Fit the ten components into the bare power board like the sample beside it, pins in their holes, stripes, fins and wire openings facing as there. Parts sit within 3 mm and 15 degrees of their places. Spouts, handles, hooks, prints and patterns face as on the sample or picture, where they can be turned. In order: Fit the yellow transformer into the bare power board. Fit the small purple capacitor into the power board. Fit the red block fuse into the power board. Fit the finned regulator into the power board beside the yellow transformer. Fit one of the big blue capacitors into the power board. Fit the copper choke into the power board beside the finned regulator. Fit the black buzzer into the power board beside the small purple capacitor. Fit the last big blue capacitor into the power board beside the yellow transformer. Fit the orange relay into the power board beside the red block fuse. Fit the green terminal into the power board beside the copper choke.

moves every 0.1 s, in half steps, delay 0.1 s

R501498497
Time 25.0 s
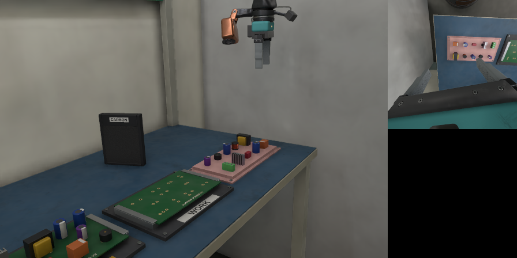C517 R553531513500600500463500407110

E490510
E466532
E437558
E419575
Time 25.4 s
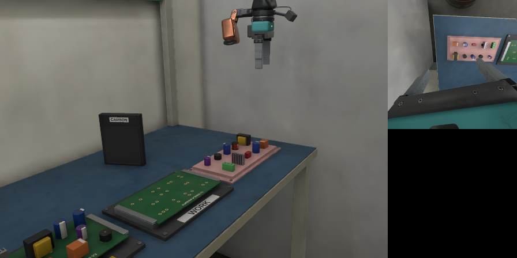C517 R553531513500600500463500407110

E424570
E448548
hold
hold
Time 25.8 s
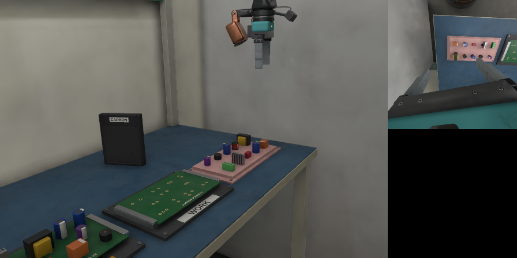C517 R553531513500600500463500407110

hold
hold
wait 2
R499498487501502504460
R497502475504504509460
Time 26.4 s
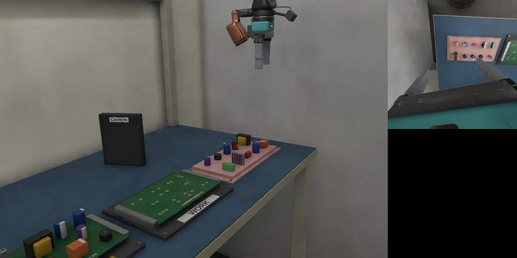C517 R553531513500600500463500407110

R493508455510508520460
R491516437514510529460
R488524420517512536468
R487530414518514540500
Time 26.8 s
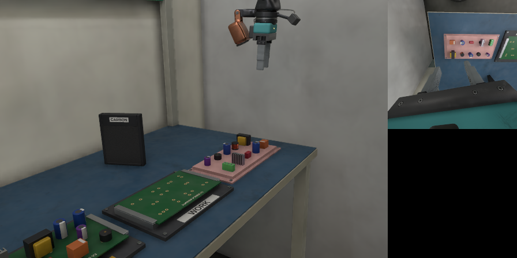C517 R552533506489599505459500409036

R487536414520516539500
R485540414522516541500
R487546417523516540500
R487550418522514540500
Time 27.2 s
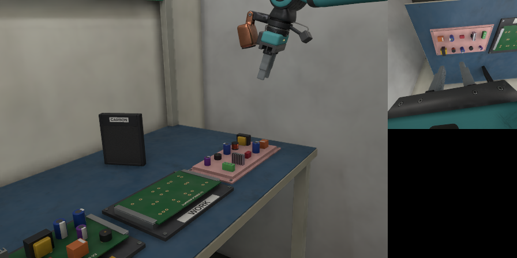C517 R549539492469594518451501413034

R489554424523514540500
R491556426523514538500
R492554434521514534500
R493548445520512530500
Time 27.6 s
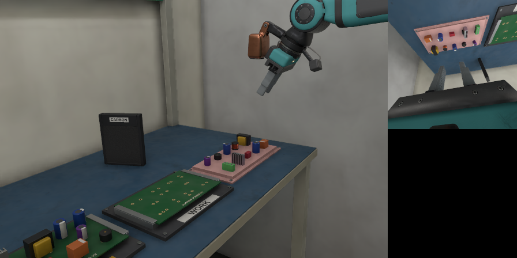C517 R547548480453582532444500417034

R494536460515508521500
R496524474510504515500
R499512486506502508500
hold
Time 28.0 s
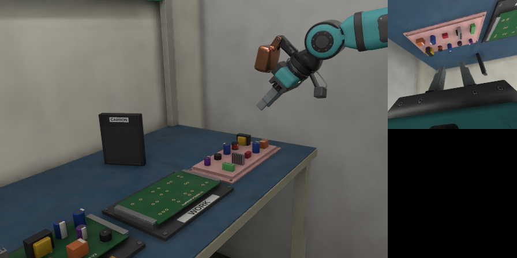C517 R546554474445573541440500420034

hold
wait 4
R503496498
hold
hold
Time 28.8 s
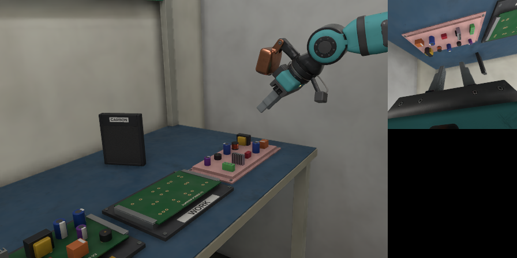C517 R546555473445572542440500420034

R501500512500500500506
R500504527
R497510552501500502500
R493518578
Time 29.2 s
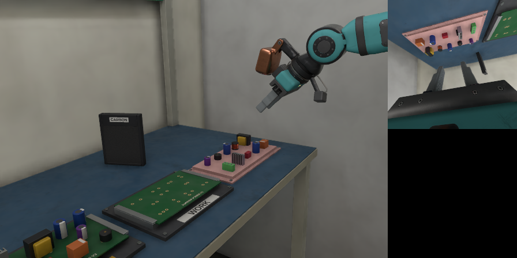C517 R546555477444572542440500420040

R491528599
R490538610502500503500
R491548612
R493558608502500503500
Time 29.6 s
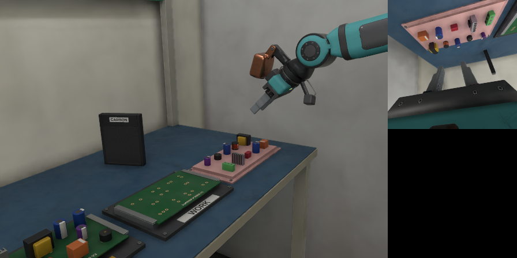C517 R544561493443571542440500420040

R492568600
R495576591502500503500
R495576574
R497568557
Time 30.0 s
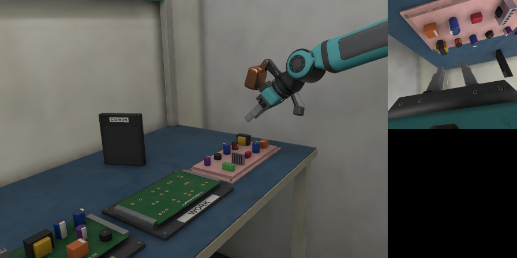C517 R543573509442570542441500419040

R499550536
R501534522
R500518510
R501508504
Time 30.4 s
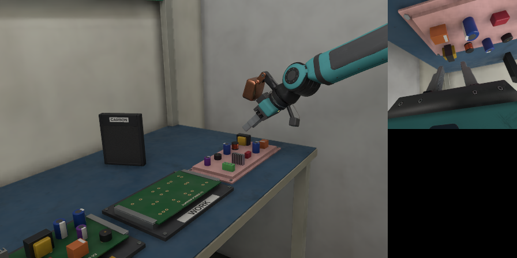C517 R542580514442570542441500420040

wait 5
R500496497
hold
hold
hold
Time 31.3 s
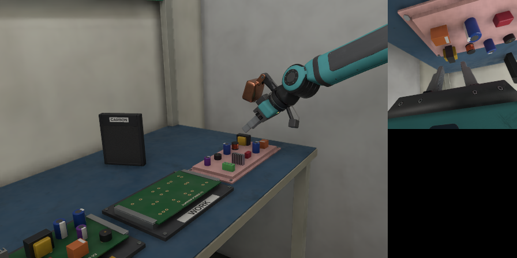C517 R542581514442570543441500420040

R496502501
R492508506
R486518511
R481526514
R481532514
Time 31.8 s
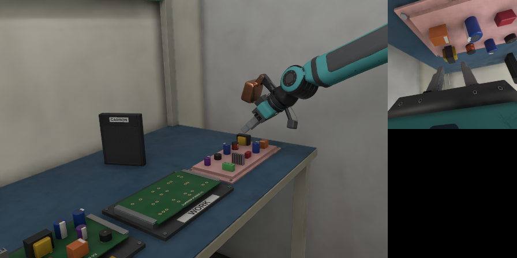C517 R540583515442570543441500420040

R486534511
R492530506
R497524502
hold
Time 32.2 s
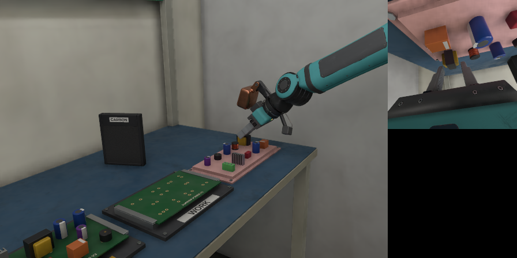C517 R538588517442570543441500420040

hold
hold
hold
R502498499501500502493
hold
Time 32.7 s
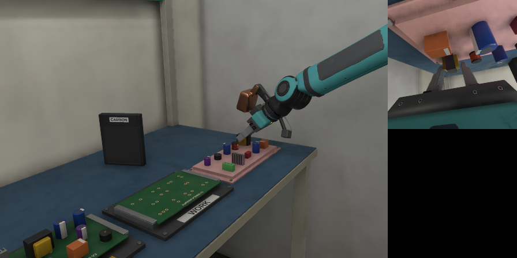C517 R538590517442570543441500420040

hold
R502498499500500500493
hold
hold
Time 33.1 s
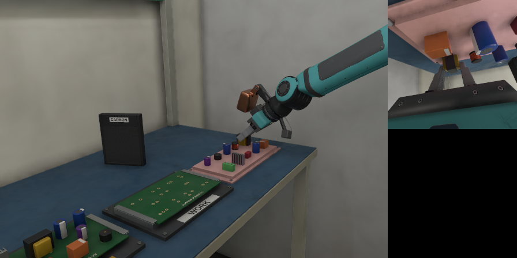C517 R538590517442569543441500420035

R500490497500500500504
R500474497
R492452486500494500500
R479430465500484500500
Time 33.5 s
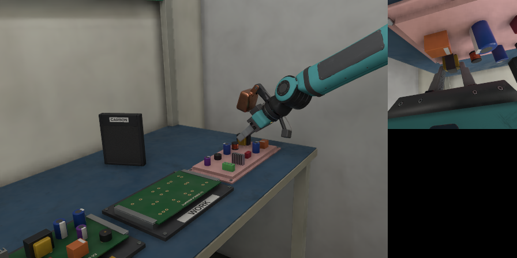C517 R538588517442569543441500420035

R459428438502470499500
R440444410501456502500
R427464393501446502500
R418482381501440502500
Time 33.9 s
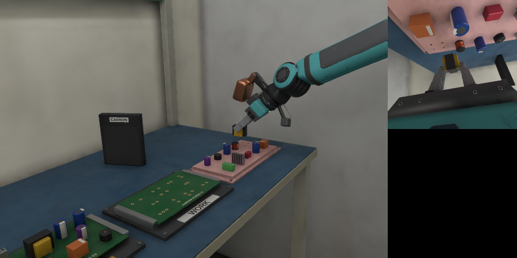C517 R531578508436570533455501411035

R414490377500438500500
R414494376498436501500
R415496376498436501500
R415498377498436502500
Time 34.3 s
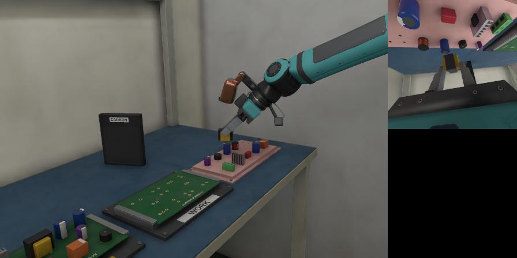C517 R517577489429570510487501401035

R414498375498436502500
R416498376498436502500
R416498374498436500500
R416498376500436500500
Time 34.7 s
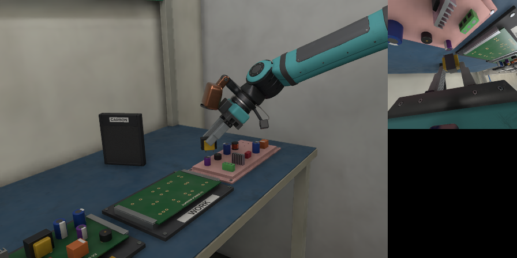C517 R504577469430570485522501402035

R417498376500436500500
R417496376499436502500
R420498379497438501500
R422502383497440501500
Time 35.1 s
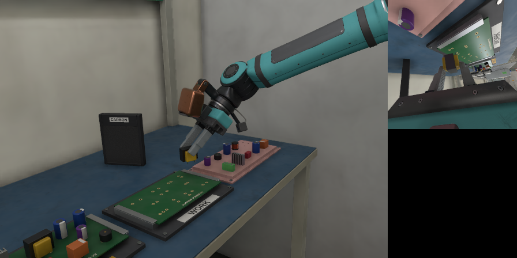C517 R490577449440570462554501416035

R430512395497446500500
R441522412499454502500
R458530434499466501500
R476530459499478501500
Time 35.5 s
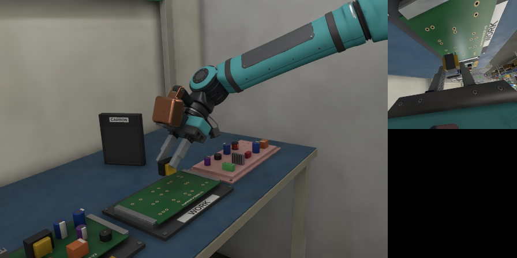C517 R479579433453570446576501435035

R488524479
R497514492
hold
hold
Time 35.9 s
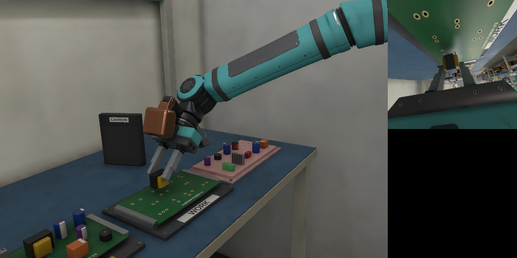C517 R476584429457569443580500440035

hold
R501500502499502498500
R502502503
R502506503
R501508502
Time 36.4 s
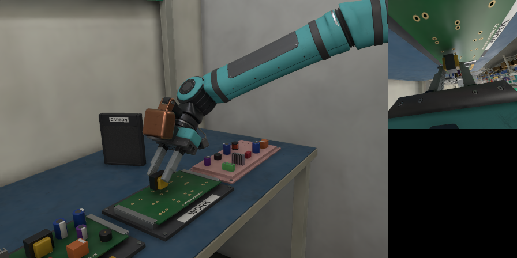C517 R476584430457570443580499440035

R501512502
R502514499
R502514499
R502510499
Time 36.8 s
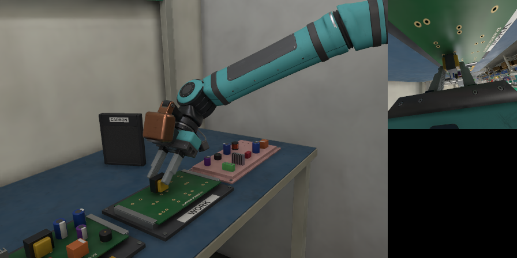C517 R476587430457570443580499439035

R502506499
hold
R502502499502500499500
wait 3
R502502499502500499510
